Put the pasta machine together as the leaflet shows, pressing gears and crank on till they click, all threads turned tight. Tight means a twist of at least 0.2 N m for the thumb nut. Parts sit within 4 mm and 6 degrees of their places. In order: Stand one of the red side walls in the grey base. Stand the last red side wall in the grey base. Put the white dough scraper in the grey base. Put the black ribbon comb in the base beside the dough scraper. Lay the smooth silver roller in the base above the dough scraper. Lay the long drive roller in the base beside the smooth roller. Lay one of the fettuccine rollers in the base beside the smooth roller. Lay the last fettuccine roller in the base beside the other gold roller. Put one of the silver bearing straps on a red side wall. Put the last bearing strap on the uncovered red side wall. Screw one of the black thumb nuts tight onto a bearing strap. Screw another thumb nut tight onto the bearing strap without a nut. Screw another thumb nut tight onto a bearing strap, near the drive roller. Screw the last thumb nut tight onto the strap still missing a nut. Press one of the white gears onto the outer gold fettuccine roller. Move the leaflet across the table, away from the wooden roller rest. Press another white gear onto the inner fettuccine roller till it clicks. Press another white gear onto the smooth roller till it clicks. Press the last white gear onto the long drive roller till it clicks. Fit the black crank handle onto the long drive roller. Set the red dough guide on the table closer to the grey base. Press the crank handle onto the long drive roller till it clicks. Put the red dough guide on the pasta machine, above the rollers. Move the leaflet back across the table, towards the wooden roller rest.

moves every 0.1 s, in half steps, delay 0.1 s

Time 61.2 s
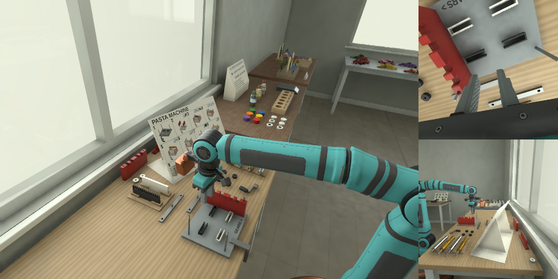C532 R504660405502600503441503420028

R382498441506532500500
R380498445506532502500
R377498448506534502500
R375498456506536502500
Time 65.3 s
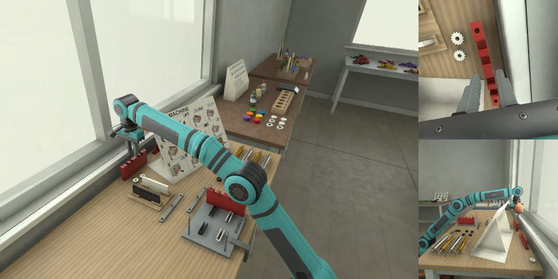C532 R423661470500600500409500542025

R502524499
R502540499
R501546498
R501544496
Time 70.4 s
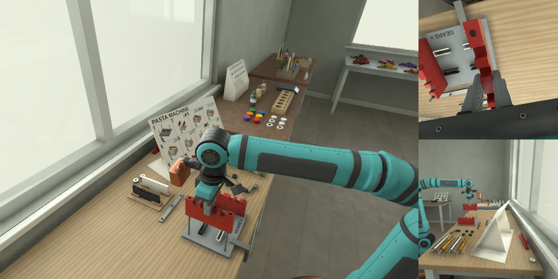C532 R508643377500600500458500409016

R502496501
R501498502
R501500502
R501502502
R502504501
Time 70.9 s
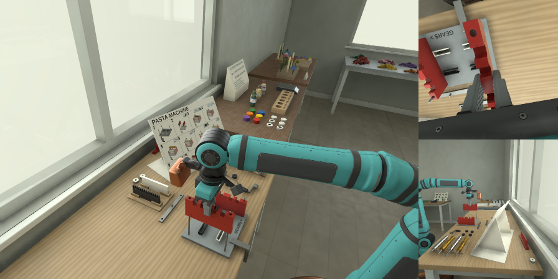C532 R508644377500600500458500409016

R502506499499500502500
R502508499
R502508499
R502508501
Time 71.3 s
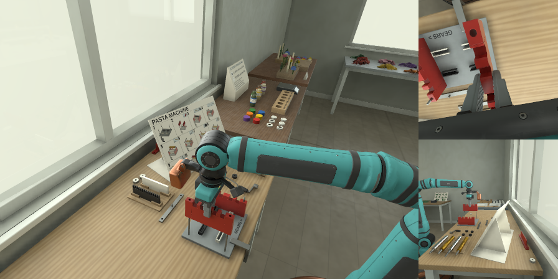C532 R508646377500600500458500409016

R502506501
R502506501
R502504501
R504502501
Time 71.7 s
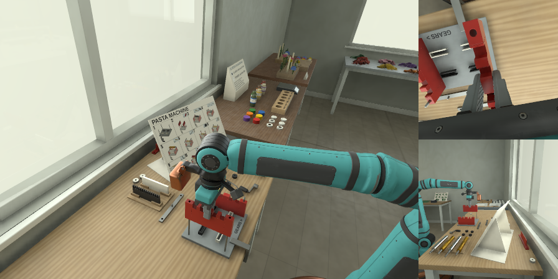C532 R508648377499600500458500409016

R502498501
R498496499
R499496498
R501498496
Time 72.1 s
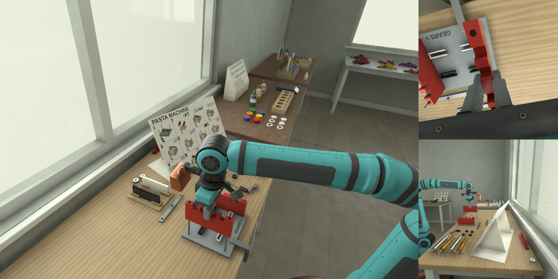C532 R508648377499600500458500409016

R505498497
R507496498
R506496502
R503496505
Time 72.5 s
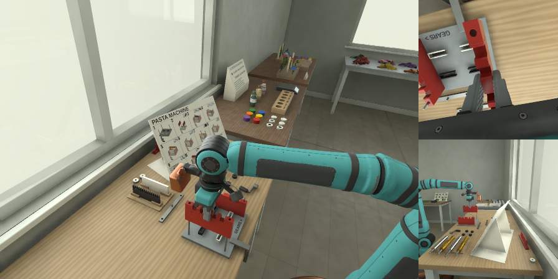C532 R508649377499600500458500409016

R501498502
R500502500
R501502498
R501502498
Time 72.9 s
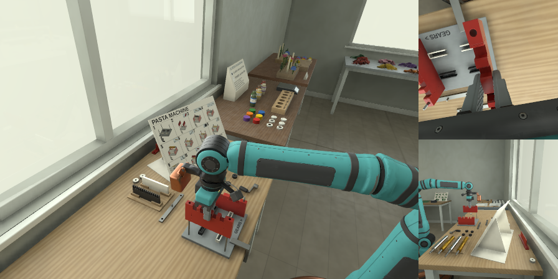C532 R508649377499600500458500409016

R502500499
hold
hold
hold
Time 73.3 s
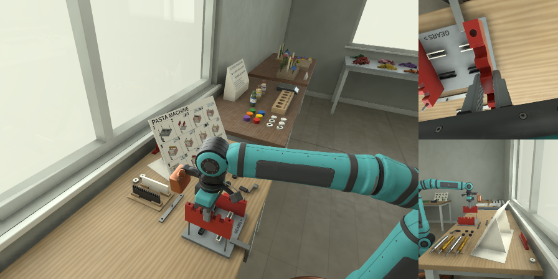C532 R508650377499600500458500409016

R502514501
R502536501
R502562501
R501570498
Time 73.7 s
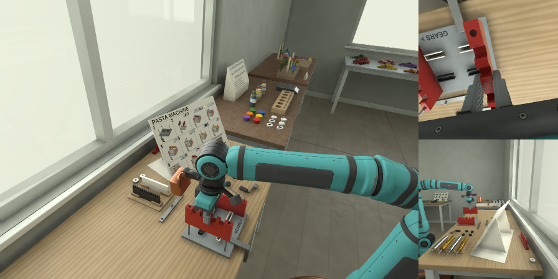C532 R508655377499600500458500409016

R502566499
R502554499
R502538501
R502526499
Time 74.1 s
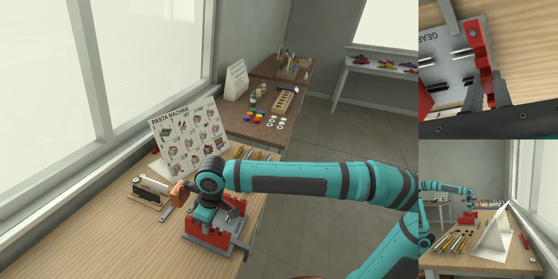C532 R508667377499600500458500409016

R502512501
R502502499
hold
hold
R502496501
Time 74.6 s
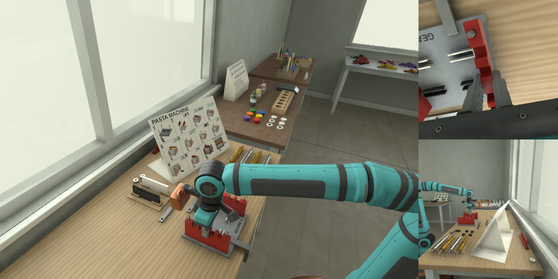C532 R507669377499600500458500409016

hold
hold
hold
R502498499500500500512
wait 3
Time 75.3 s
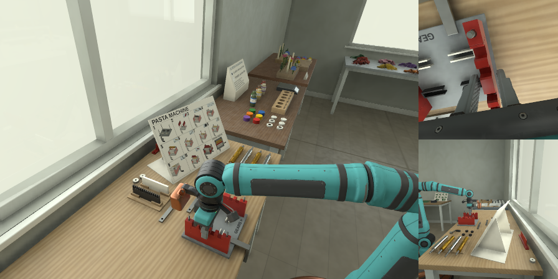C532 R508669377499600500458500409028

R502492501
R502476501
R502458501
R499446502
R491442510
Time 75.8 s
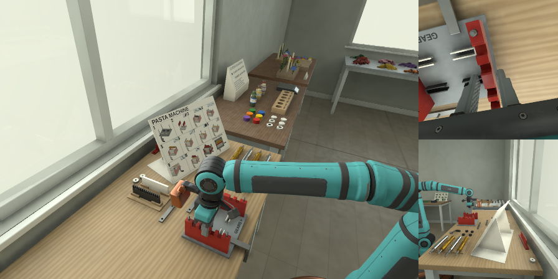C532 R508665377499600500458500409028

R475438530
R454440553
R435450575
R423466588500500500503
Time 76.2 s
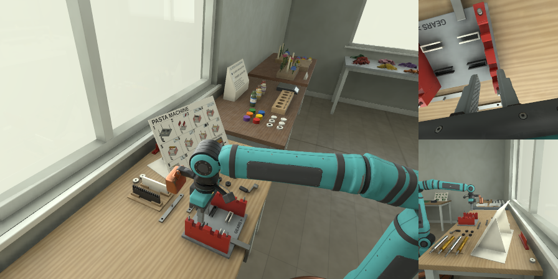C532 R502654383499600500458500409028

R419480595
R418488597
R416494597
R416498599500500500500
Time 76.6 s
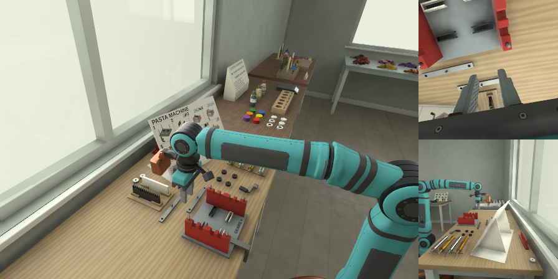C532 R487651400499600500458500409031

R416500599
R416502599500500500503
R416506597
R417514595
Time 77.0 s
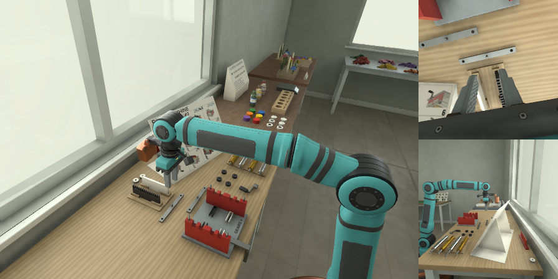C532 R472651417500600499458499409034

R419524593
R425536587
R441550568
R460556547
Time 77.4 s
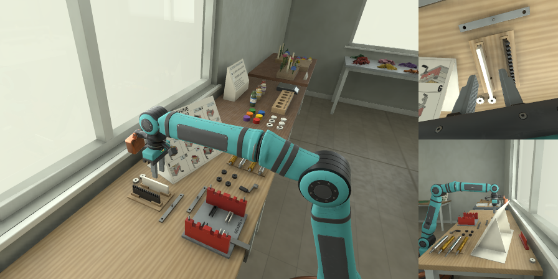C532 R457656433500600499458499409034

R481550524
R493538509
R500520500
hold
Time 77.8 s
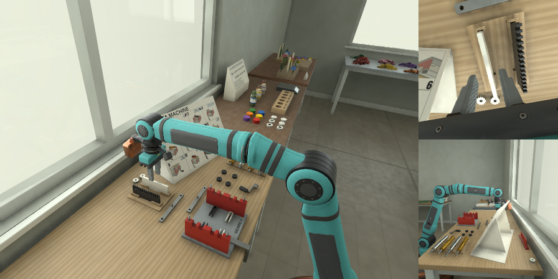C532 R453665438500600499458499409034

hold
hold
R502510499500502500496
R501524498500502500490
R501540498
